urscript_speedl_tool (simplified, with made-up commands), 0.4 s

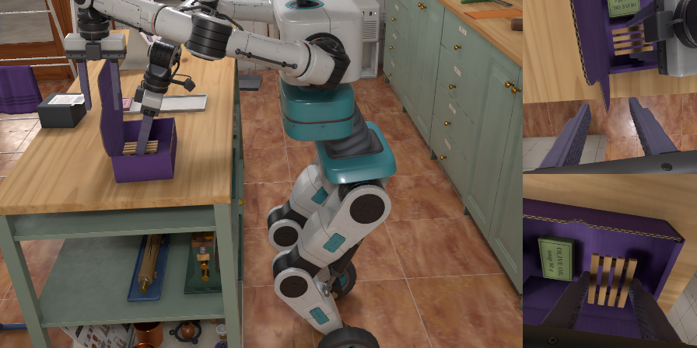R -351 687 1384, -34 94 -3, 8 0 -100, 57. L -403 524 1280, -7 100 -1, 99 7 9, 56. Base. Camera 762, -2 50 87, 100 4 0

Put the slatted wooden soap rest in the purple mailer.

right: speedl(in_tool([0.019, 0.001, 0.083, 0.00, 0.00, 0.00]), a=5)
right: rq_move(153)
left: speedl(in_tool([0.000, 0.000, 0.000, 0.00, 0.00, 0.00]), a=5)
left: rq_move(144)
set_base([0.000, 0.000, 0.000])
